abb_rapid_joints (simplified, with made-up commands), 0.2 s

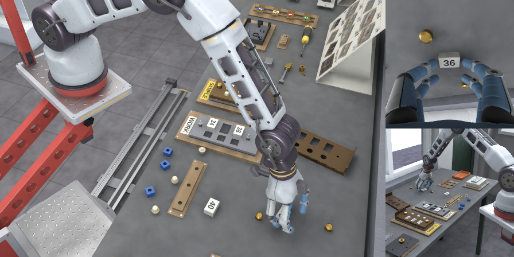R joints 79 54 87 -3 21 -85, 387 -704 29, 4 -31 -95, 99 14 0, 47, tips 18 -31 147, 18 32 147, -18 32 146, -18 -31 146. Torso joints 459. Base. Camera -115 -864 830, 49 49 -72, 71 -70 1
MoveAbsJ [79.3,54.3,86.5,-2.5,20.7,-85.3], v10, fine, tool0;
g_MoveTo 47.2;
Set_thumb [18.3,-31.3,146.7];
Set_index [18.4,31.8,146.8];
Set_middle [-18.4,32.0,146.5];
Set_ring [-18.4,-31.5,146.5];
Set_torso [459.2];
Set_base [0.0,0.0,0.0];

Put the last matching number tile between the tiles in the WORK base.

MoveAbsJ [79.3,54.7,86.5,-2.5,20.3,-85.3], v20, fine, tool0;
g_MoveTo 28.7;
Set_thumb [18.3,-21.3,146.7];
Set_index [18.4,20.8,146.8];
Set_middle [-18.4,21.0,146.4];
Set_ring [-18.4,-21.5,146.5];
Set_base [-0.1,-0.1,0.0];
